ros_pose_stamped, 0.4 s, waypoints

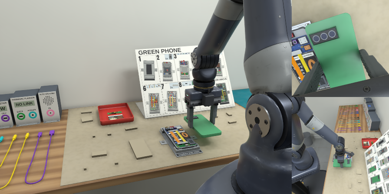R 353 -150 57, 0 -1 -100, -45 -89 1, 71. Base. Camera -87 488 427, 71 -62 -34, -67 -74 -3
pose: {position: {x: 0.3526, y: -0.1505, z: 0.0569}, orientation: {x: 0.972, y: -0.233, z: 0.002, w: 0.003}}
gripper: {position: 0.0715}
base: {forward: 0.0000, left: 0.0000, turn_left: 0.000}

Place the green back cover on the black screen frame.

pose: {position: {x: 0.3879, y: -0.0813, z: 0.0489}, orientation: {x: 0.972, y: -0.234, z: 0.002, w: 0.001}}
gripper: {position: 0.0689}
